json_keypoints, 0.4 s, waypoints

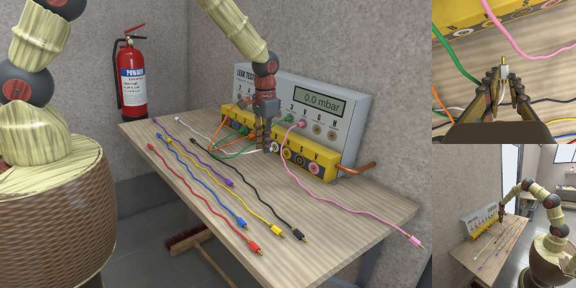R 617 -330 89, 10 -5 -99, -48 -88 0, 16. Base. Camera -184 -795 527, 69 58 -43, 66 -75 4
{"arm": {"points": [604.8, -324.1, 207.8, 625.7, -314.7, 88.6, 608.5, -346.3, 88.6]}, "base": [0.0, 0.0, 0.000]}

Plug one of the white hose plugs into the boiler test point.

{"arm": {"points": [651.9, -309.7, 191.7, 668.0, -303.4, 72.5, 663.0, -323.0, 72.5]}, "base": [-0.1, 0.0, 0.000]}
